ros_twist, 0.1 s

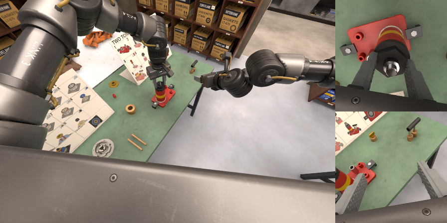R 585 -120 239, 75 32 -59, 39 -92 0, 78. L 593 102 149, 0 0 -100, -55 84 0, 42. Base. Camera 117 7 670, 51 5 -86, 11 -99 0

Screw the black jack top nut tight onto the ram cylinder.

right_twist: {linear: {x: 0.000, y: 0.000, z: 0.000}, angular: {x: 0.00, y: 0.00, z: 0.00}}
right_gripper: {position: 0.078}
left_twist: {linear: {x: 0.000, y: 0.000, z: 0.000}, angular: {x: 0.00, y: 0.00, z: 0.00}}
left_gripper: {position: 0.058}
cmd_vel: {linear: {x: 0.000, y: 0.000}, angular: {z: 0.00}}
